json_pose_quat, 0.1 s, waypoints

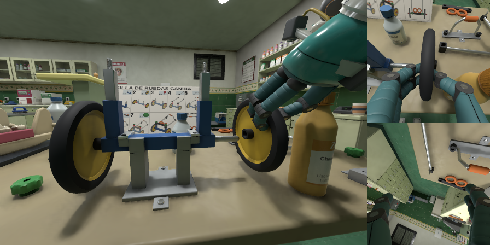R 611 -465 1135, 68 -28 -68, 0 93 -38, 126, tips 0 -75 146, 12 74 147, -12 74 147. L 400 -198 1047, 72 -2 -69, -2 -100 1, 2, tips 0 7 145, 12 -12 146, -12 -12 146. Base. Head -8 9. Camera 199 -13 1075, 98 -14 -15, -14 -99 0
{"right": {"position": [0.611, -0.465, 1.135], "rotation": [0.358, -0.069, 0.914, -0.179], "gripper": 0.126, "thumb": [0.000, -0.075, 0.146], "index": [0.012, 0.074, 0.147], "middle": [-0.012, 0.074, 0.147]}, "left": {"position": [0.400, -0.198, 1.047], "rotation": [0.009, 0.919, -0.005, 0.393], "gripper": 0.002, "thumb": [0.000, 0.007, 0.145], "index": [0.012, -0.012, 0.146], "middle": [-0.012, -0.012, 0.146]}, "base": [0.000, 0.000, 0.000], "head": [-0.138, 0.149]}

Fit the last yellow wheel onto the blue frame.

{"right": {"position": [0.610, -0.465, 1.135]}, "left": {"position": [0.396, -0.200, 1.040], "rotation": [0.008, 0.920, -0.006, 0.392], "gripper": 0.000, "thumb": [0.000, -0.022, 0.126], "index": [0.012, 0.011, 0.134], "middle": [-0.012, 0.011, 0.134]}, "base": [0.000, 0.000, -0.001]}
